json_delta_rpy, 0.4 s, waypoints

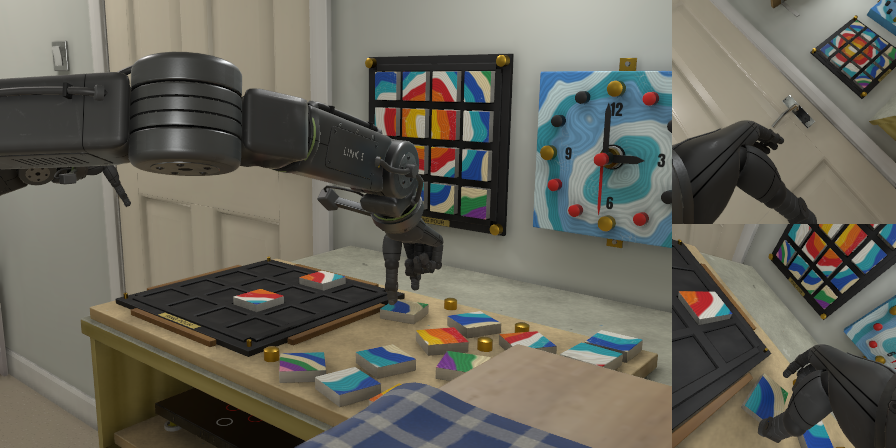R 640 -284 57, -1 0 -100, 89 46 -1, 39, tips 13 4 105, 12 74 106, 5 36 62, -8 34 56, -18 33 50. L 500 379 130, 71 0 -71, -71 0 -71, 81, tips 13 10 103, 18 -89 104, 3 -90 105, -11 -90 102, -24 -88 86. Base. Camera 68 -1014 344, 52 83 -21, 84 -54 -1

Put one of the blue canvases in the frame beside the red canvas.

{"right": {"position": {"x": 0.5, "y": 1.0, "z": -19.5}, "rotation": {"roll": 0.2, "pitch": -0.6, "yaw": 0.6}, "thumb": {"thumb_x": 0.0, "thumb_y": 1.1, "thumb_z": 0.0}, "index": {"index_x": 0.7, "index_y": -0.1, "index_z": 0.0}, "middle": {"middle_x": 0.0, "middle_y": 0.0, "middle_z": 0.1}, "little": {"little_x": -0.6, "little_y": 0.0, "little_z": -0.7}}, "left": {"position": {"x": -0.3, "y": 0.1, "z": 0.0}}}
